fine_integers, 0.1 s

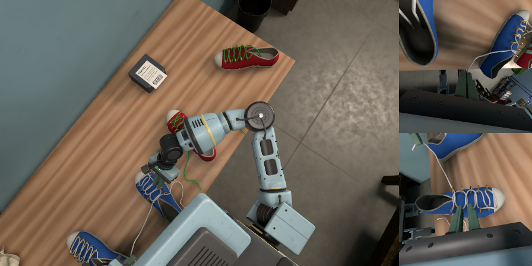R 471 -95 106, -10 65 -76, 98 -5 -18, 11. L 376 167 141, -17 -45 -88, 9 -89 44, 1. Base. Camera 350 -181 1175, 10 -16 -98, -80 -60 1
47130,-9460,10599,-18636,-16592,-5028,1149,37632,16673,14080,26629,624,-2562,97,0,0,0

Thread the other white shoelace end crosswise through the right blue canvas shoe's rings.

44348,-9861,10499,-19580,-15675,-5458,1149,37636,16694,14061,26636,626,-2565,0,2,7,1
